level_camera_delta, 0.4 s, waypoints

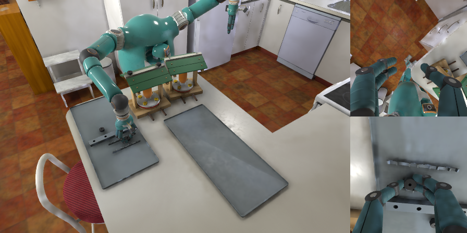R -240 851 739, 0 100 1, -75 0 -66, 17, tips 0 -16 145, 12 16 146, -12 19 146. L 335 556 1366, 1 100 0, -29 0 -96, 50, tips 0 34 146, 12 -33 146, -12 -33 146. Base. Camera 874, 0 69 72, 100 0 0

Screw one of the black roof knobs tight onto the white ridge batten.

R540365549499450500486t500514494i500490496m500489496 L500500500500500500501t500500500i500500500m500500500 B500500500
